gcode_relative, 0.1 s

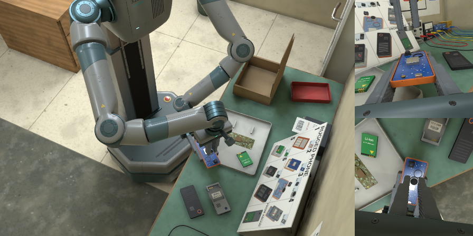R 626 -146 143, -4 2 -100, -25 -97 -1, 16. L 605 -138 64, 94 -34 -6, -34 -94 0, 57. Camera 1106 -685 1428, -44 35 -83, 67 74 -4

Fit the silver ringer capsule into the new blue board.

T1 G91 G1 X-0.6 Y-0.4 Z-9.9 A-0.2 B0.2 C-0.5 S11.6
T2 G91 G1 X0.0 Y0.0 Z0.0 A0.0 B0.0 C0.0 S47.2
